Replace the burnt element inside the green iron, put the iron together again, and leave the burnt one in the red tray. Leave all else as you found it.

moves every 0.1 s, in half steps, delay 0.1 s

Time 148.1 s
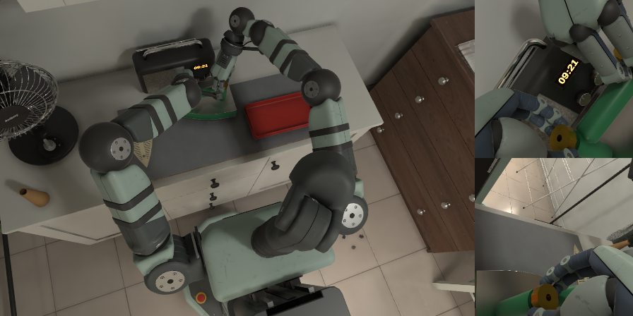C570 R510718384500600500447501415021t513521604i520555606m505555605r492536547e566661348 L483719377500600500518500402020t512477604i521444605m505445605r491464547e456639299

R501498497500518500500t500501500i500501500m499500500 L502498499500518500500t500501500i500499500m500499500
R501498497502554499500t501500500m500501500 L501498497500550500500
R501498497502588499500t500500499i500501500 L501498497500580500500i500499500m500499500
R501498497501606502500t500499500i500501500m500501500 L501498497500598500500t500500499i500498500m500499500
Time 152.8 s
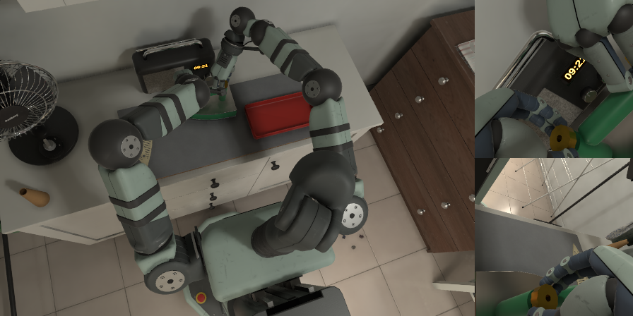C570 R511718384501600500446501416020t513522604i520554606m505555605r492536546e566661348 L483718377500600500531500405020t512477604i520444605m505445605r491464547e460639300

R501498497500516500500t500503500i500498500m500499500 L499498498500516500500t501497499i500502499m500502499
R501498497502552499500t500499500i500501500m500501500 L501498497500550500500t500501500i500499500m500499500
R501498497502590499500 L501498497500586500500
R501498497503608501500t501499500i499501500m500501500 L501498497502604499500t499500500i500499500m500499500
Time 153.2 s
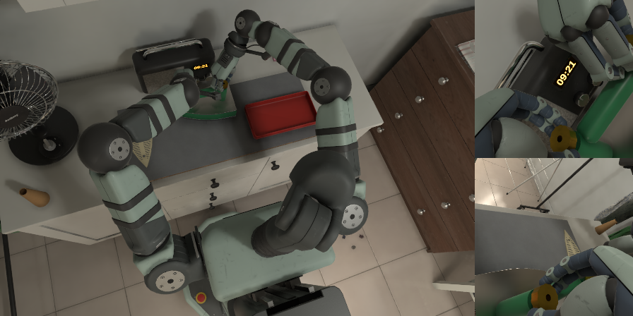C570 R511718384501600500420501440023t512520605i520556606m505557605r492536546e574654346 L483718377500600499497499400023t513479604i520443605m505443605r491464547e451640297

R501498497503610501500t501499500i499501500m500501500e580458479 L501498497502608499500t499500500i500499500m500499500e434540495
R502500499503610501500t501497500i500503500m500503500 L501498497502608499500t500503500i500497500m500497500
R502500499503608501500t500496500i500504500m500504500 L502498499502608499500t500503500m500496500
R502498499503610501500t500497500m500503500 L500498500503608501500i500498500
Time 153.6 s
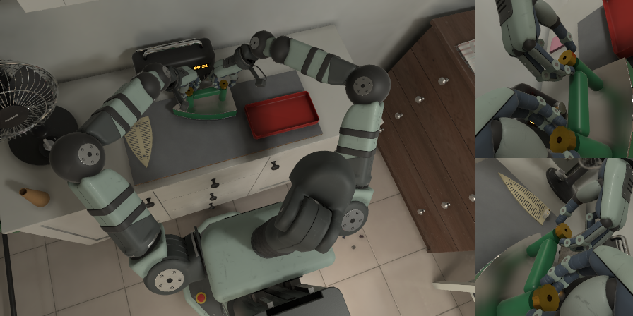C570 R511718384501600500401501517028t513518605i520559606m505559605r492536546e588645341 L484718377500600500427500432028t512481604i520440605m505441605r491464547e442647298

R499496498503610501500t500499500m500501500r500500501 L499500498501608502500t500502500r500501503
R499498498503610501500i500502500r500499504 L501500497500608500500r500501504
R500498500503610501500t500501500r500497505 L501500497500608500500r500500505
R500498500503610501500i500501499r500498506 L500500496500606500500r500501505
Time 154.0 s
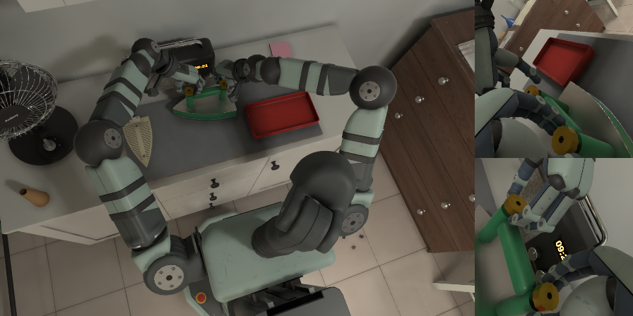C570 R511718384501600500444501583031t513517605i520561606m505561605r492535550e580637335 L484718377500600500400500505031t512482604i520440605m505439605r491465551e451656310

R499496498503602501500r500499505 L500500496500598500500i500499500r500501504
R499496498503566501500m500501500r500500504 L500500496500564500500r500501503
R499498498503526501500t499500500
hold
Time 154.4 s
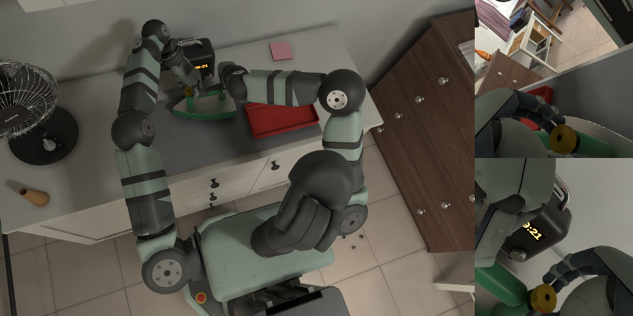C570 R510718384501600501490499599031t513517605i520561605m505561605r492534555e566636331 L484718377500600500414500550031t512482604i520439605m505439605r491466555e461665318

R502498495500500500500
R501500497t500502500i500499500m500498500 Lt500498500i500501500m500502500
Rt500506500i500496500m500495500 Lt500495500i500505500m500505500
hold
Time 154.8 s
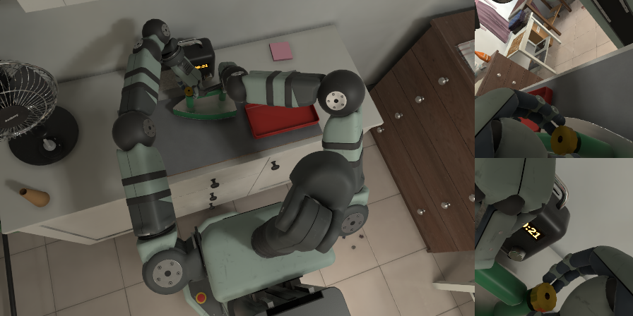C570 R511718384501600501490499599028t513519605i520560605m505560605r492534555e565636331 L484718377500600500413500550028t512481604i520440605m505441605r491466555e461665318

R501500497500498500500t500505500i500496500m500495500 Lt500495500i500505500m500505500
Rt500500499i500496500m500496500 L500498496500498500500t500501500i500505500m500504500
R502498499500496500500t500499500i500498501m500499500 L501498497500496500500t501495499i499502500m500502499
R502500499500486500500t500506499i500499500m500498499 L501498497500486500500t501489497i499503499m500504498r500500498
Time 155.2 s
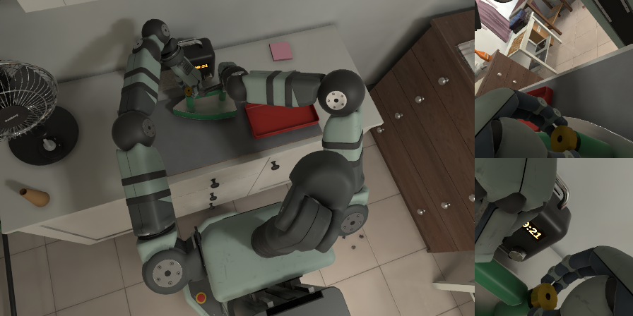C570 R511718384501600501488499599023t513521604i520557606m505556606r492534555e566636331 L484718377500600500413500549023t512479605i520444606m505444606r491466555e460665318

R501500497497450499500t501512497i499497499m500496498r500500498 L500498496500450500500t502485496i499505498m500505497
R501500497497412499500t501516496i499495498m500494498 L500498496500412500500r500500497
R501498497498394501500i499494498m500494498r500500497e599526535 L502496495500394500500t502486496i499507498m500506498
R501500497498390501500m500493498 L503496497500390500500m500507498r500500498e435454435
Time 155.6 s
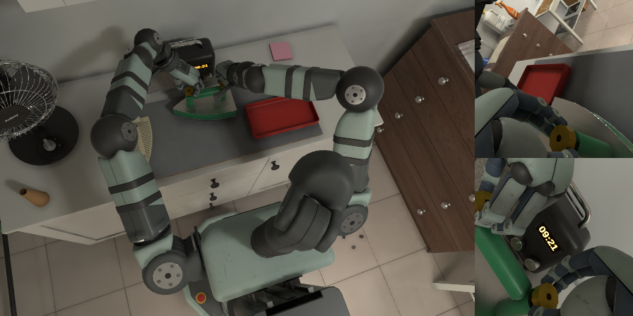C570 R511718384501600500439501579020t513524604i520557605m505556605r492534553e581638335 L483719377500600500400500497020t511477604i520444605m505445605r491466552e450654308

R499500498500388500500t500511497m500494498r500500498 L501496497500388500500r500500498
R499498498500388500500t500509498i500496499m500495499r500500498 L500496496500388500500m500506498r500500498
R499498498500388500500r500500498 L500496496500388500500
R499498498500388500500t500510497m500495498r500500498 L501496497500390500500r500499498
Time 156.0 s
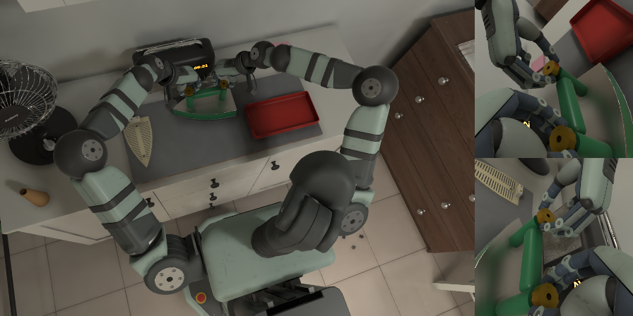C570 R511718384501600500401501511020t513523605i520557605m505555605r492534551e588645341 L483719377500600500434500425020t511477604i520445605m505445605r491466550e441647297

R500498496498388501500t500512497i499495499m500495498r500500498 L501496497500390500500
R500498496497388499500t499514496i499494499m500494498r500501498 L501498497500390500500
R500498496499388498500 L500498496500388500500t504487497r500499498e582476529
R500498494499396498500r500501499 L500498496500396500500
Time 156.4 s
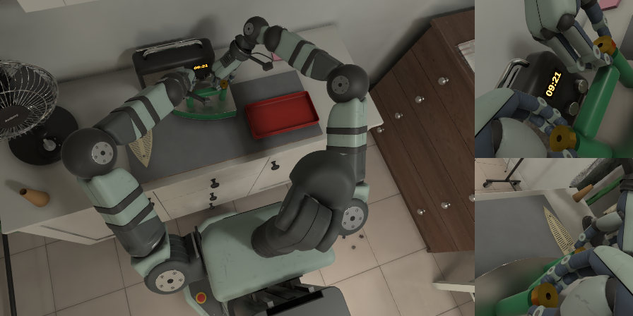C570 R511718384501600501425501434020t513523604i520557605m505555605r492535548e573655347 L483718377500600500509500400020t512476604i520444605m505445605r491465548e453640298

R500498494499436498500i499494498r500501499 L501498497500434500500
R500498496499476498500
L500498496500496500500
Rt499510497i499496499m500496498r500501499
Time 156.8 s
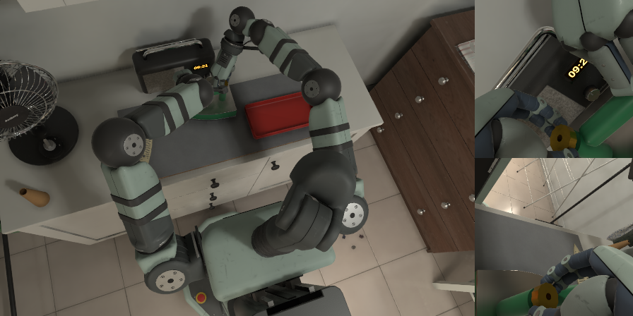C570 R511718384501600501447501415020t513523604i520556605m505555605r492536547e565661348 L483718377500600500537500407020t513477604i520444605m505445605r491464547e461639301

hold
R500498496500502500500t499509498i500497499m500496499 Lt501490498i499506499m500505499r500499500
R500498496500506500500t500503500i500499500m500499500 L499498498500506500500t500497499i500502499m500502499r500499500
R500498496501518502500t501500500i500501500m500500501r500499501 L499498498500518500500t500501500i500499500m500500499r500501500
R500498496501550502500t501500500m500501500 L501498497500552500500m500499500r500501500
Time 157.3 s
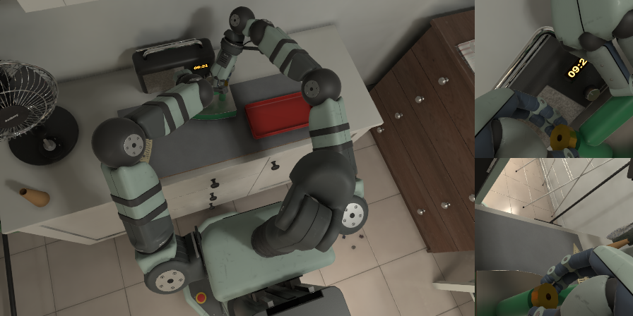C570 R511718384501600500444501417022t513522605i520557605m505556605r492537547e567659348 L483718377500600500535500406021t513478604i520444605m505445605r491464547e459639300

R501498497500584500500t500500499i500501500m500501500 L501498497500588500500i500499500
R501500497502600499500t500500499i500501500m500501500 L501496497502608499500t500501500i500499500m500499500
R501500497503602501500t500498500i500503500m500503500e576460480 L501498497502610499500t500503500i500497500m500497500
R501498497503602501500t500496500i500503500 L500498500502610499500i500497500m500496500
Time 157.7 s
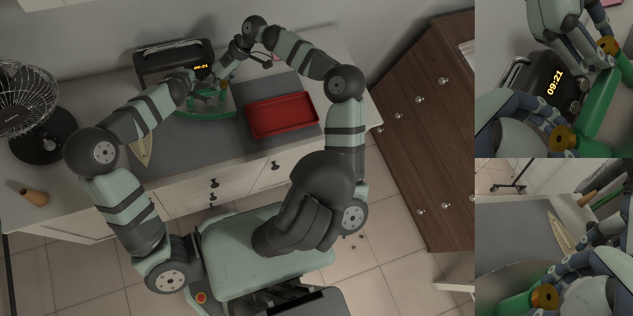C570 R510718384501600500407501463024t512520604i520558605m505557606r492536548e582649344 L483718377500600500472500404024t513479604i520442605m505442605r491465547e444643296

R502498499503602501500t501497500i500502500 L500498500502610499500i500498500
R502498499503604501500m500502500r500499502 L500498500502612499500t500502500r500501503
R502498499503602501500r500499504 L501500497503612501500r500501504
R500498500503602501500r500499505 L501500497501610502500r500501505
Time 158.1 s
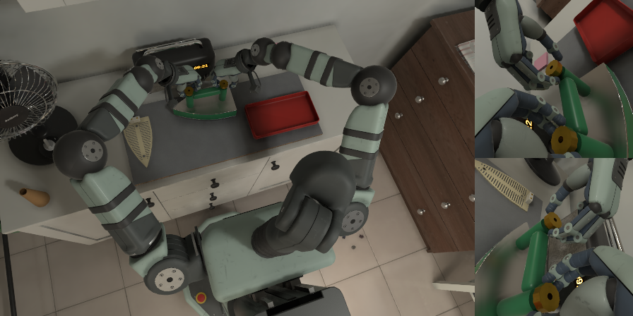C570 R511718384501600500407501537031t513517604i520560605m505560606r492535549e588642338 L484718377500600500411500454030t513482604i520439605m505439605r491465548e444650302

R499498498503604501500r500499505 L501500497500610500500r500501505
R499498498503604501500t499500500i500501500r500499504 L501500497500610500500r500500504
R499498498503596501500e412490482 L500500496500602500500
R499496498503562501500 L500498496498566501500r500500502
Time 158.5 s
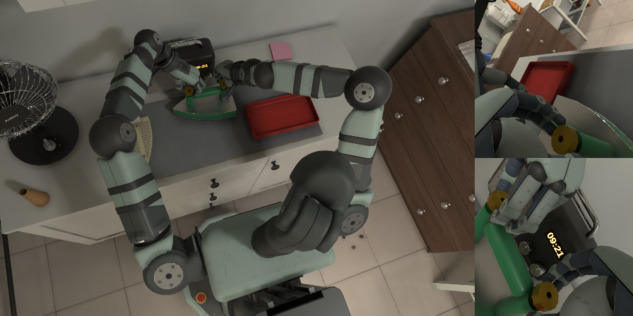C570 R511718384501600500457500590031t513517604i520561605m505561606r492534554e574637333 L484718377500600501405500532031t513482604i520439605m505439605r491466554e458663316

L500498496498524501500
hold
R501498497500500500500
Rt500502500i500499500m500497499 Lt500498500i499501500m500502500
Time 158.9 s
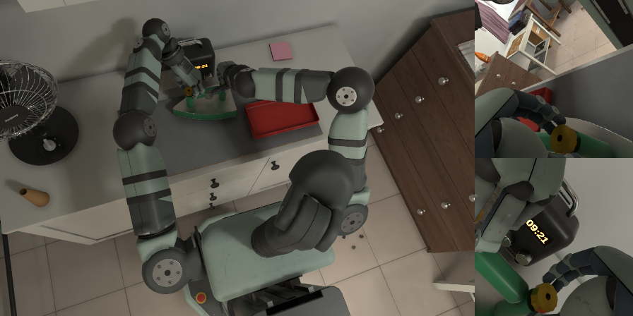C570 R511718384501600501474500597031t512517604i520561605m505561606r492533555e571637333 L484718377500600500414500550031t513482604i520439605m505439605r491466556e461666318

Rt500505500i500496500m500494499 Lt500495500i499505500m500505500
Rm500495500
R501500497500498500500t500504500i500496500m500496500 Lt500495500i500505500m500505500
Rt500499500i500496500m500499500 L501498497502498499500t500501500i501500500m500502500
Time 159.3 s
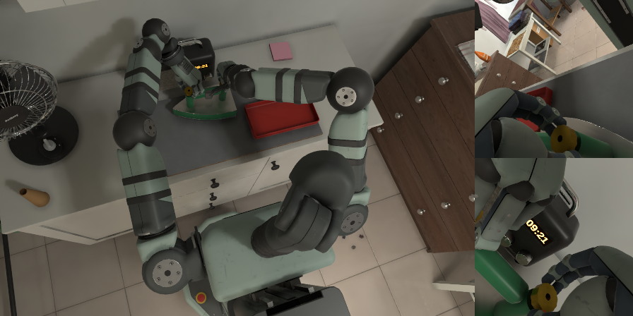C570 R511718384501600501474500597024t512520604i520558605m505556605r492533555e571637333 L484718377500600500413500550023t513479605i520443605m505443605r491466556e461666318

R501498497500496500500i500496500m500501500 L501498497502494499500t500495499i500502499m500502499r500500499
R499498498500486500500t501505499i500499500m500497499 L500498496500486500500t501489497i499505499m500504498r500500497
R501500497498452501500t501511498i499497499m500494498r500500498 L500498496500450500500t501485496i499507498m500506497
R501500497498418501500t501508499i499498499m500496499 L500498496500412500500t501489497i499506499m500504498
